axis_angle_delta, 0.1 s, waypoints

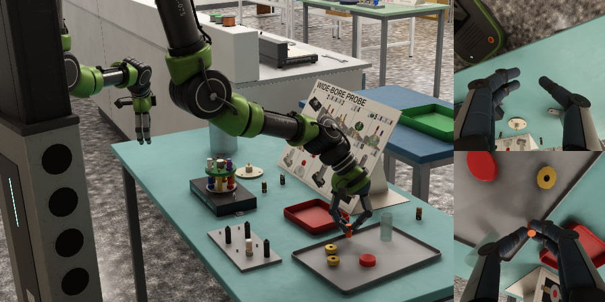R 497 -339 806, 0 0 -100, -53 85 0, 3, tips 0 -10 144, 12 9 146, -12 10 146. L 373 391 886, 0 0 -100, 64 77 0, 30, tips 0 24 145, 12 -23 146, -12 -22 146. Base. Camera -549 -1254 1511, 56 75 -34, 79 -61 -5

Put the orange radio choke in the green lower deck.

right position: 0.9 4.3 3.5; rotation: 0.69 -0.08 0.72 0.6; gripper: 0.1; thumb: 0.0 0.6 -0.2; index: 0.0 -0.5 -0.2; middle: 0.0 -0.7 -0.3
left position: 0.0 0.1 0.0; rotation: 0.36 0.80 -0.47 0.6; gripper: 3.0; thumb: 0.0 -0.1 0.0; index: 0.0 0.1 0.0; middle: 0.0 0.0 0.0
base: 0.0 0.0 0.0
